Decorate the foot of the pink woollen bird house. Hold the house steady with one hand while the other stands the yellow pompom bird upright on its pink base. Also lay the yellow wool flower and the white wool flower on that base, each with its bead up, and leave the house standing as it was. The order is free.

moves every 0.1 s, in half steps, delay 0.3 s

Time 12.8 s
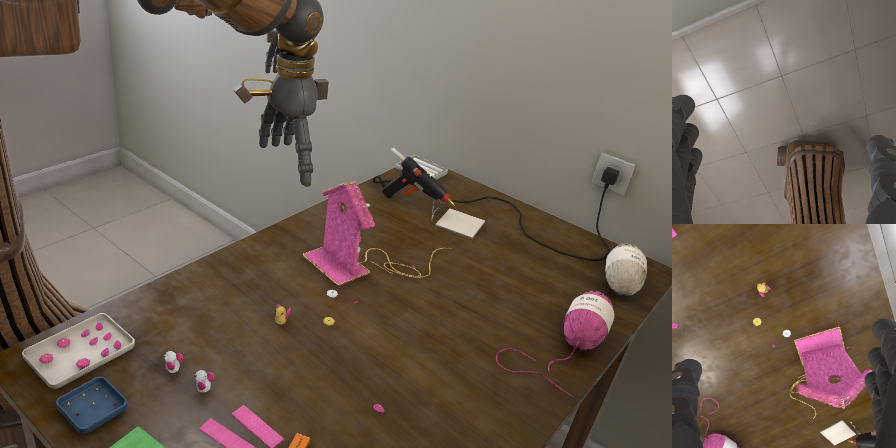C532 R495627496500600500460500592126t500425645i523574647m500574647r477574647e435528449 L481661691500600500540500408126t500576645i523426647m500426647r477426647e402603657

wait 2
R499500503502500499500
R498502507504500500500
R498502512506502500500
R499504513508502499500
R499506520511502500500
R499506524515504500500
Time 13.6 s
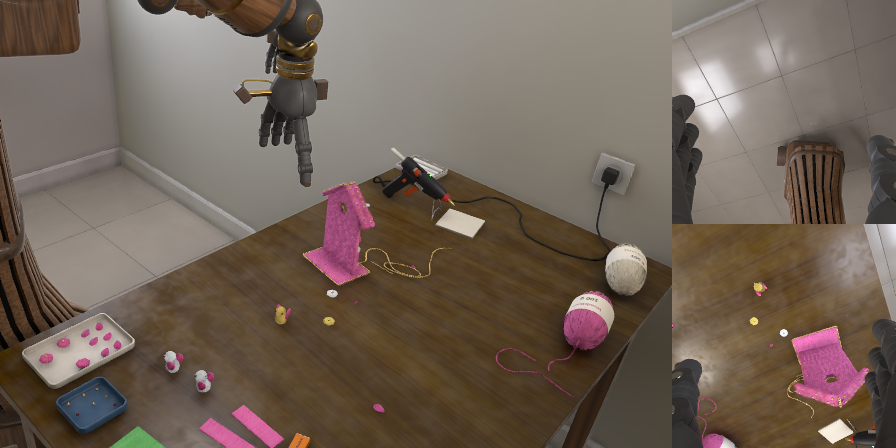C532 R495627497500600502460498592126t500425645i523574647m500574647r477574647e435528449 L481661691500600500540500408126t500576645i523426647m500426647r477426647e402603657

R500506528517504500500
R500506532519506499500
R501506534521506498500
R502504538525508497500
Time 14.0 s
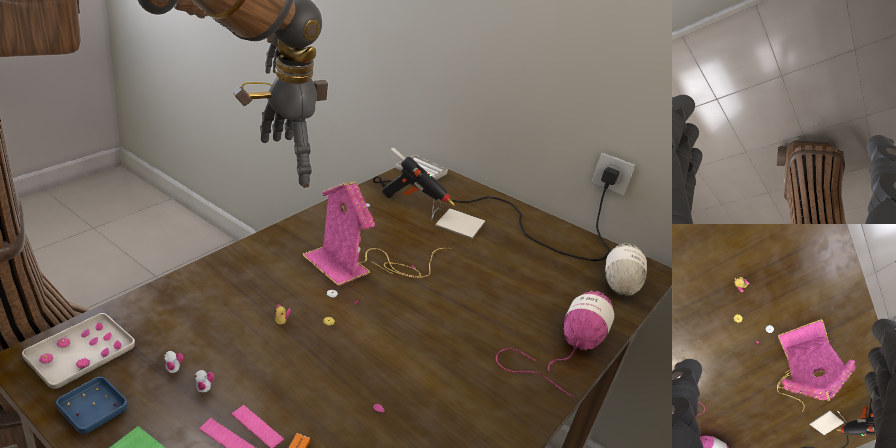C532 R495628502500599511463489592126t500425645i523574647m500574647r477574647e435529449 L481661691500600500540500408126t500576645i523426647m500426647r477426647e402603657

R505502539527510498500
R507500540527512498500
R510500541528514495500
R513498544530514495500
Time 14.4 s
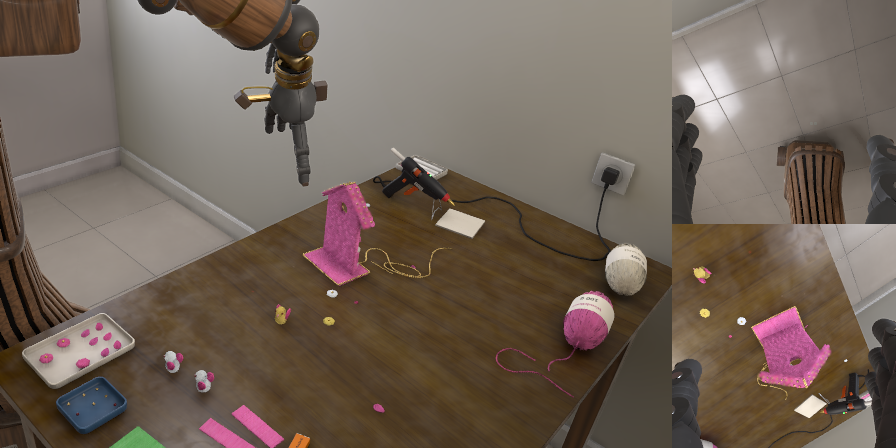C532 R495629510503596528467475591126t500425645i523574647m500574647r477574647e434532447 L481661691500600500540500408126t500576645i523426647m500426647r477426647e402603657

R519494542530516495500
R523490536530520495500
R527490535532524494500
R529488529533526491500
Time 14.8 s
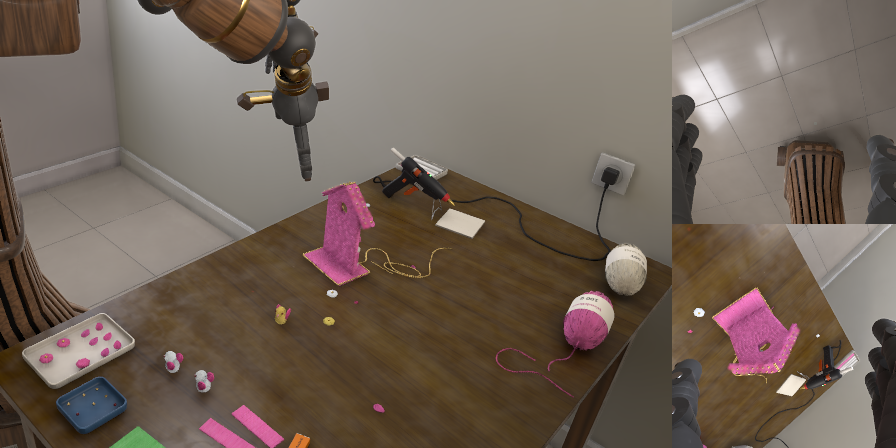C532 R498629519510588547475457587126t500425645i523574647m500574647r477574647e433536446 L481661691500600500540500408126t500576645i523426647m500426647r477426647e402603657

R532484520533530491500 L495496498
R539484511531532492500 L501496497
R546488501529536493500e474558482
R551494493528540493500e472562483
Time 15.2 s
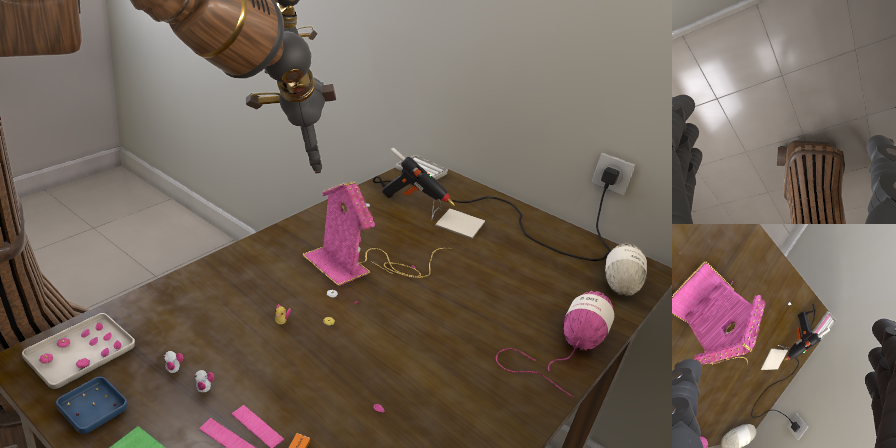C532 R505626527524574563488438577126t500425645i523574647m500574647r477574647e433540445 L480661692500600500541500409126t500576645i523426647m500426647r477426647e402604657

R553496481525544492500e484536491 L502502499
R549498467523546493500
R544502454520550496500
R544510442516552498500e497502499
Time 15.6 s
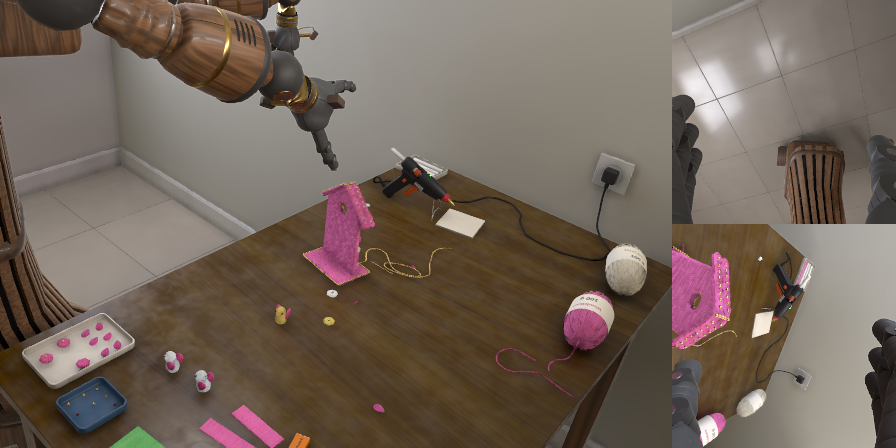C532 R516624527546558567505423563126t500425645i523574647m500574647r477574647e427551441 L481661691500600500540500408126t500576645i523426647m500426647r477426647e402603657

R541520430513554501500e484526493 L501500502
R542536406513566506500e475544491
R533550388511570511500e463566489 L499498498
R513552396505560513500e468556491
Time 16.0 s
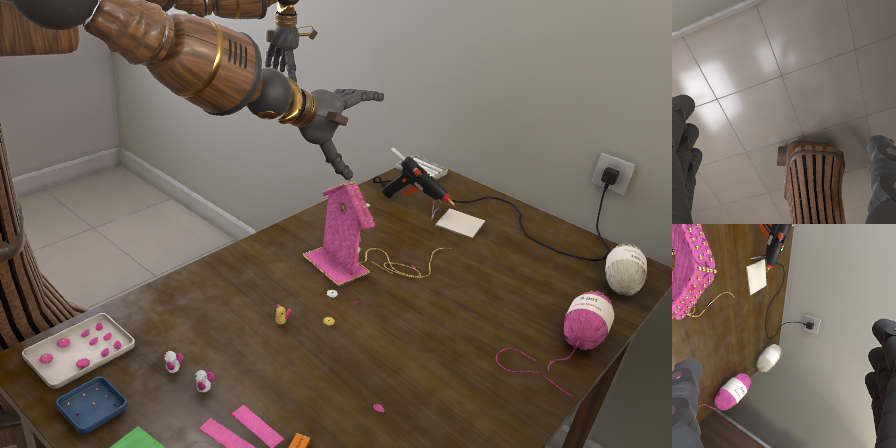C532 R524624518566549557519415550126t500425645i523574647m500574647r477574647e427551441 L481661691500600500540500408126t500576645i523426647m500426647r477426647e402603657

R499546410504548516500e486522497
R492548421503542518500e488516498
R491548433504536520500e484530498
R489548444504530522500e483536500
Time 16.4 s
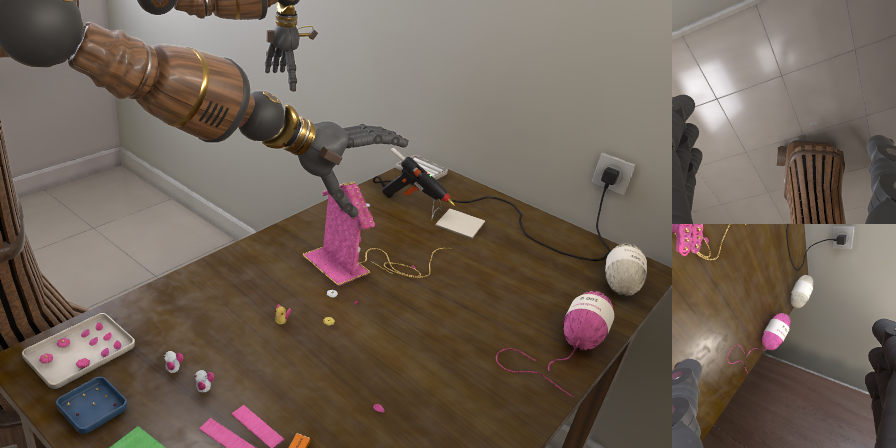C532 R531634495583551524545415528126t500425645i523574647m500574647r477574647e421562439 L481661691500600500540500408126t500576645i523426647m500426647r477426647e402604657

R485546457509524522500e486536501
R486542469511518522500
R486536482513514521500
R489534494516510519500
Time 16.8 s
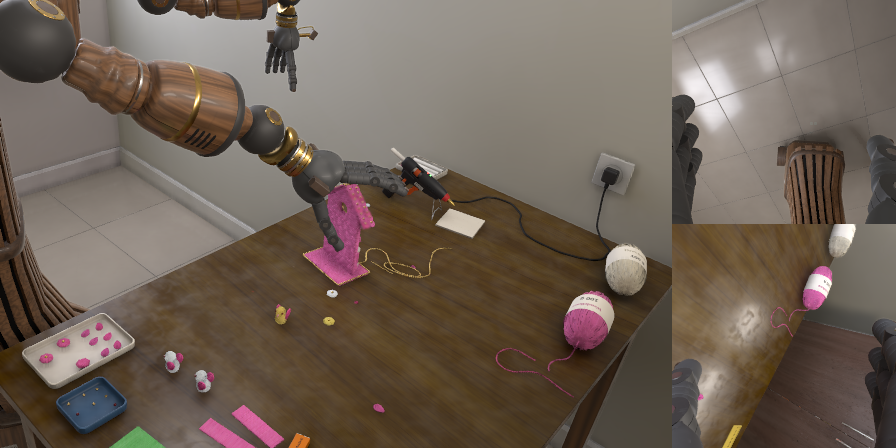C532 R528645481577563506563423511126t500425645i523574647m500574647r477574647e418568439 L481661692500600500540500408126t500576645i523426647m500426647r477426647e402603657

R493530505519506516500 L499500503
R494528513523504515500
R497524519523500515500
R498520527522496513500
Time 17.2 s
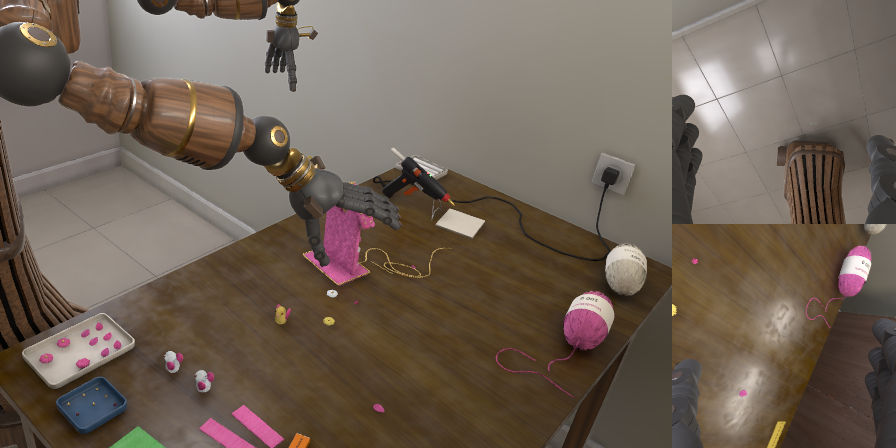C532 R526654478567574506574433497126t500425645i523574647m500574647r477574647e415575440 L481661691500600500540500408126t500576645i523426647m500426647r477426647e402603657

R500514532521492509500
R501510536516486507500 L500500500
R503506535510478504500
R503502533503472501500
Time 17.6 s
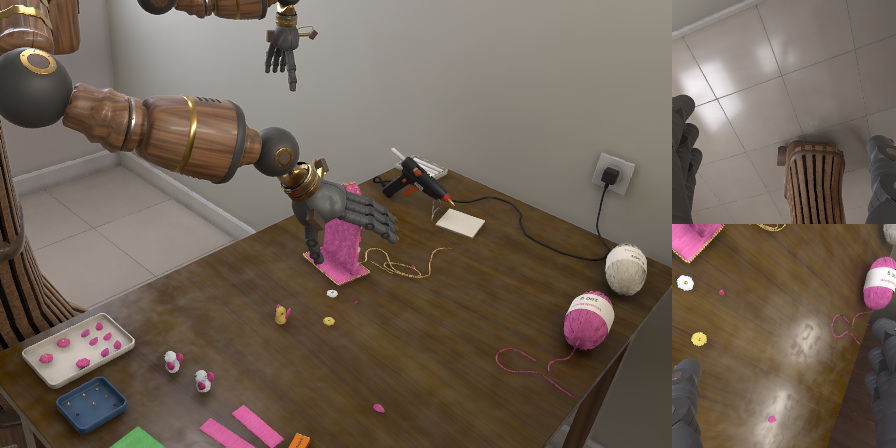C532 R525659483559578520580442487126t500425645i523574647m500574647r477574647e414584443 L481661691500600500540500408126t500576645i523426647m500426647r477426647e402604657

R501498530493468498500
R499498524488464496500
R497496520483460494500
R498494516478456494500
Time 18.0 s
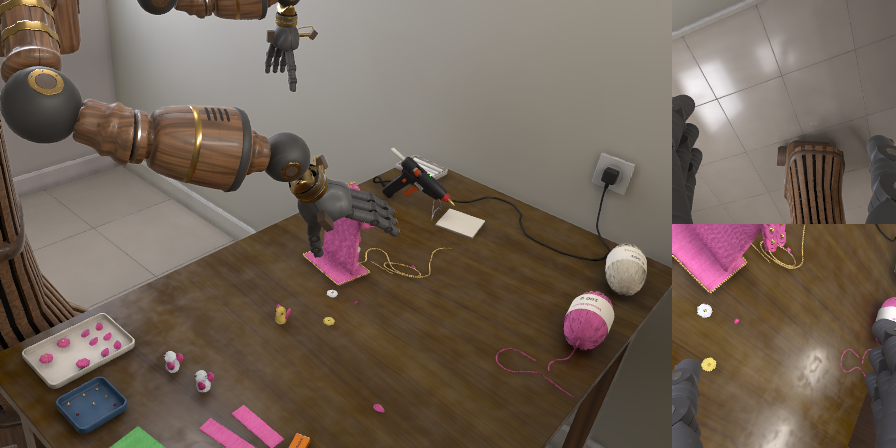C532 R525660491553578534583444498126t500425645i523574647m500574647r477574647e415592447 L481661691500600500540500408126t500576645i523426647m500426647r477426647e402603657

R496494512476454493500
R495496509476454493500
R495494504474454493500
R496494500474454493500
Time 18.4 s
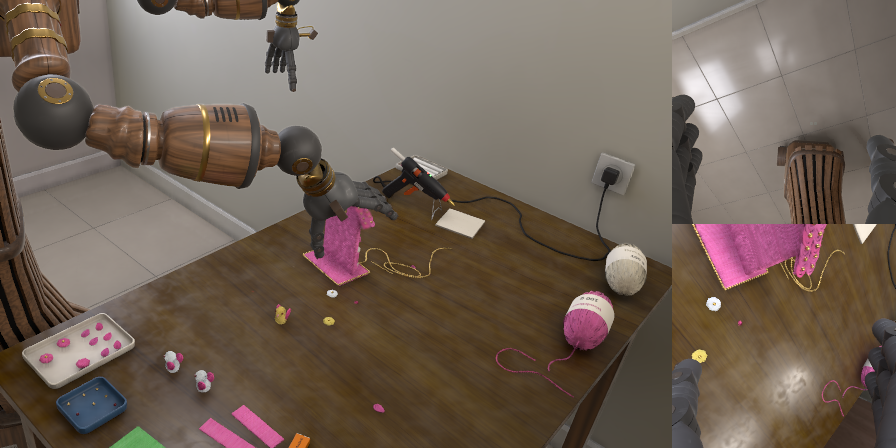C532 R525659495545581538576443531126t500425645i523574647m500574647r477574647e417595450 L481661691500600500540500408126t500576645i523426647m500426647r477426647e402603657

R495492498474454493500
R494492496474456493500
R493492494474456495500
R493492492475456497500
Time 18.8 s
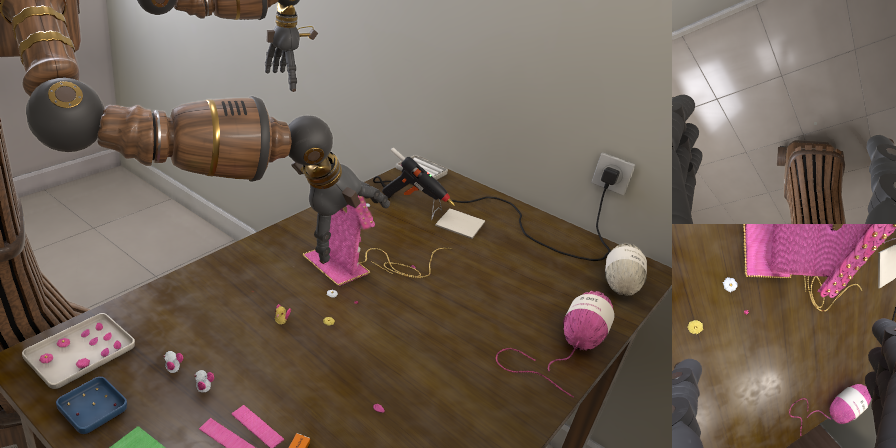C532 R524659495536586536556449565126t500425645i523574647m500574647r477574647e420597453 L481661691500600500540500408126t500576645i523426647m500426647r477426647e402603657

R494490491475458497500
R496490491477460496500
R494490491480462497500
R494488490480464499500
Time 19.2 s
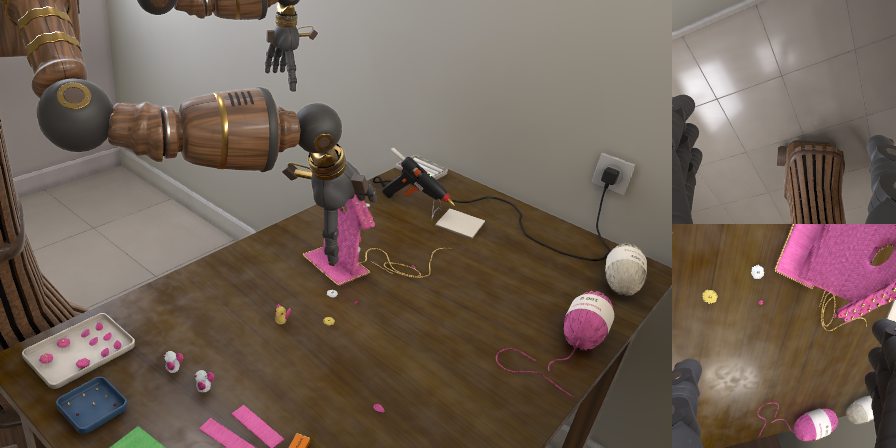C532 R522657494528591529528463588126t500425645i523574647m500574647r477574647e423598455 L481661691500600500540500408126t500576645i523426647m500426647r477426647e402604657

R494488490481464501500
R494488491483466500500
R496488491486468501500
R496490491486470501500
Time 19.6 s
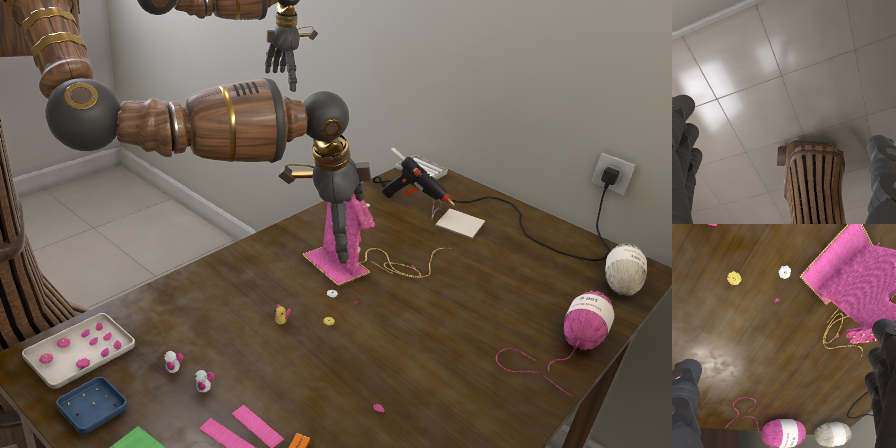C532 R521655492522595522501477597126t500425645i523574647m500574647r477574647e425598456 L481661691500600500540500408126t500576645i523426647m500426647r477426647e402604657

R494490491487472501500
R494490491488474503500
R494488491488476503500
R495490493490478502500
